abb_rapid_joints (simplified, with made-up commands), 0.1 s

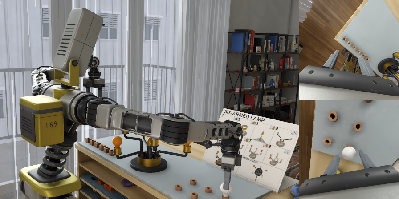R joints 83 77 -91 77 90 -82 -120, 421 -525 84, -1 0 -100, 87 50 0, 60. L joints 115 71 -95 106 -77 106 -118, 391 349 267, 0 0 -100, 43 -90 0, 60. Torso joints 441. Base. Camera -585 -1176 613, 66 73 -18, 74 -67 3
T_ROB_R: MoveAbsJ [83.0,76.8,-91.4,77.1,90.5,-82.0,-119.5], v10, fine, tool0;
T_ROB_R: g_MoveTo 59.6;
T_ROB_L: MoveAbsJ [115.3,70.6,-95.1,105.6,-76.9,105.9,-118.1], v10, fine, tool0;
T_ROB_L: g_MoveTo 60.1;
Set_torso [441.2];
Set_base [0.0,0.0,0.0];

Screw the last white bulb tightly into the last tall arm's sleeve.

T_ROB_R: MoveAbsJ [80.5,76.7,-92.0,77.3,90.2,-78.4,-119.1], v150, fine, tool0;
T_ROB_L: MoveAbsJ [115.3,70.7,-95.1,105.6,-76.9,105.9,-118.1], v10, fine, tool0;
Set_base [0.0,-0.1,0.0];
